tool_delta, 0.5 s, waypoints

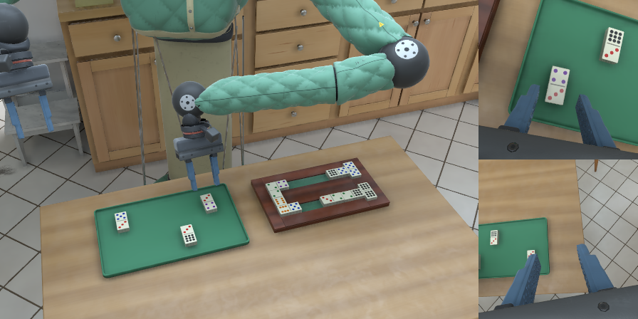R -409 645 837, 23 84 -50, -91 0 -42, 47. L -78 885 936, 16 89 -43, -94 0 -35, 47. Camera 1809, 0 65 76, 100 -1 0

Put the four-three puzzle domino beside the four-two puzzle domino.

R500500500 L499499544500501500500
